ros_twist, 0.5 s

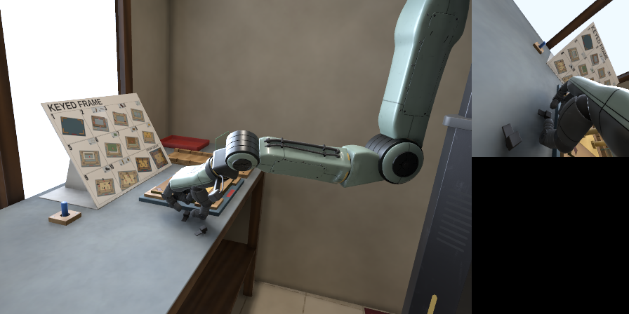R 363 418 -1, 30 -13 -94, 75 65 15, 14, tips 22 33 129, 24 80 131, 8 53 88, -13 48 79. Base. Camera -338 679 374, 84 -47 -28, -47 -88 7

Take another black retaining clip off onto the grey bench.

twist: {linear: {x: 0.087, y: -0.025, z: 0.087}, angular: {x: 0.08, y: 0.16, z: 0.04}}
gripper: {position: 0.013}
thumb: {thumb_x: 0.000, thumb_y: 0.000, thumb_z: 0.000}
index: {index_x: -0.002, index_y: -0.001, index_z: 0.000}
middle: {middle_x: 0.000, middle_y: 0.000, middle_z: 0.002}
ring: {ring_x: 0.000, ring_y: 0.000, ring_z: 0.000}
cmd_vel: {linear: {x: 0.000, y: 0.000}, angular: {z: 0.000}}
